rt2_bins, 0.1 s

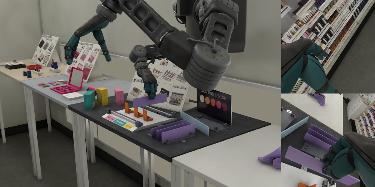R 211 -276 143, 1 1 -100, -34 94 1, 0, tips 15 39 124, 24 51 125, 6 54 124, -10 41 57. L 460 301 433, 0 0 -100, -100 0 0, 96, tips 15 12 123, 21 -106 124, 4 -106 125, -12 -107 122. Base. Camera 398 1477 617, -8 -97 -25, -100 9 -4

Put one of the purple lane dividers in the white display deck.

0 136 109 129 128 126 131 255 128 128 128 128 128 128 128 128 128 128 128 128 128 128 128 128 128 128 0 128 128 128 128 128 128 128 128 128 128 128 128 128 128 128
